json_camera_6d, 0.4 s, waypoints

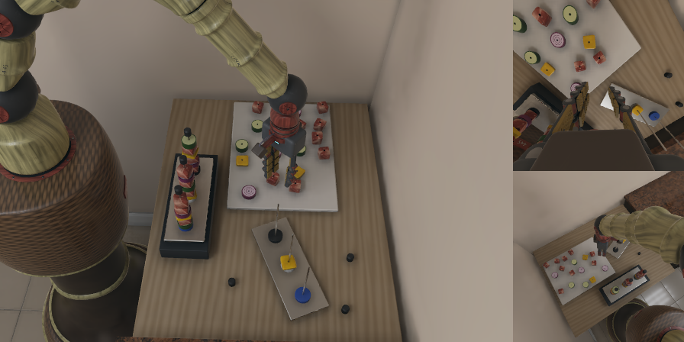R 59 7 1221, -1 59 81, 75 54 -38, 42. Base. Camera 1138, 1 -58 -81
{"arm": {"position": [0.059, 0.007, 1.221], "rotation": [0.661, -0.602, 0.447, 0.750, 0.541, -0.380], "gripper": 0.042}, "base": [0.000, 0.000, 0.000]}

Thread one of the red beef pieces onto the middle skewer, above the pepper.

{"arm": {"position": [0.047, -0.010, 1.317], "rotation": [0.567, -0.666, 0.484, 0.823, 0.463, -0.327], "gripper": 0.042}, "base": [0.000, 0.000, 0.000]}
